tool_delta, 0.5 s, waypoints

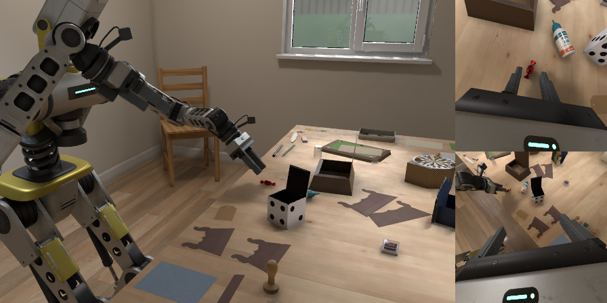R -162 181 842, 68 66 33, 55 -14 -83, 110. L 100 461 1193, 66 71 -27, -37 0 -93, 37. Camera 516, 0 32 95, 100 0 0

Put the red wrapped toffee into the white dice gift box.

R500500500 L490500544500499500497
